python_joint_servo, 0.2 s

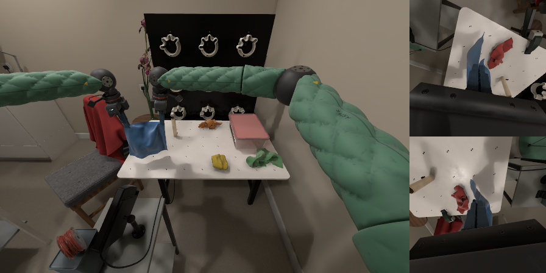R joints 99 6 -96 81 -78 80 153, 781 244 256, -2 12 -99, -98 -20 0, 2. L joints 116 64 -116 106 -76 79 140, 746 407 257, 3 -12 -99, 98 21 0, 2. Torso joints 643. Base. Head 2 36. Camera 151 10 637, 80 3 -60, 4 -100 0
right.servo_j([1.728, 0.097, -1.671, 1.413, -1.358, 1.396, 2.666])
right.gripper.move(0.002)
left.servo_j([2.020, 1.112, -2.026, 1.850, -1.330, 1.372, 2.451])
left.gripper.move(0.002)
torso.move(0.643)
base.move(0.000, 0.000, 0.000)
head.move(0.035, 0.630)

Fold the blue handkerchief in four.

right.servo_j([1.758, 0.144, -1.659, 1.437, -1.337, 1.430, 2.664])
right.gripper.move(0.000)
left.servo_j([2.032, 1.063, -1.997, 1.835, -1.303, 1.404, 2.461])
left.gripper.move(0.003)
head.move(0.034, 0.628)
